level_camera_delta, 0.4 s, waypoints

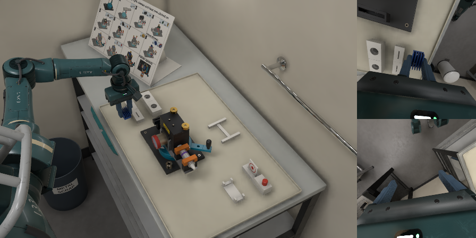R -27 768 185, 0 100 0, -6 0 100, 110. L -192 1001 992, 0 100 -1, -86 -1 -50, 26. Base. Camera 1935, 0 72 69, 100 0 0

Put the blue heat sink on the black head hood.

R500500500 L562409459500503501475 B500500500
